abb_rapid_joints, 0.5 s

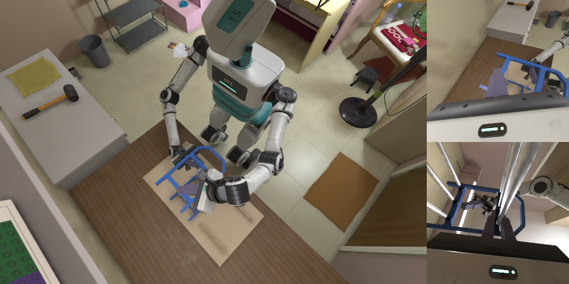R joints 57 7 -80 61 -147 -63 -145, 507 151 311, 4 70 71, -100 7 -1, 14. L joints 86 25 -24 57 -104 104 143, 634 192 383, 31 -63 -71, -90 -44 0, 0. Torso joints 279. Base. Camera 697 390 1162, -32 -28 -91, -67 75 1
T_ROB_R: MoveAbsJ [56.9,6.8,-80.0,60.8,-146.5,-63.5,-144.9], vmax, fine, tool0;
T_ROB_R: g_MoveTo 14.3;
T_ROB_L: MoveAbsJ [85.8,25.4,-23.7,57.3,-103.8,104.3,142.8], vmax, fine, tool0;
T_ROB_L: g_MoveTo 0.0;
Set_torso [279.3];
Set_base [0.0,0.0,0.0];

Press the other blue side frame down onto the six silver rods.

T_ROB_R: MoveAbsJ [55.8,5.6,-80.6,57.8,-147.3,-65.9,-144.8], vmax, fine, tool0;
T_ROB_R: g_MoveTo 0.2;
T_ROB_L: MoveAbsJ [77.1,26.9,-21.7,64.0,-104.2,101.8,142.3], vmax, fine, tool0;
T_ROB_L: g_MoveTo 0.2;
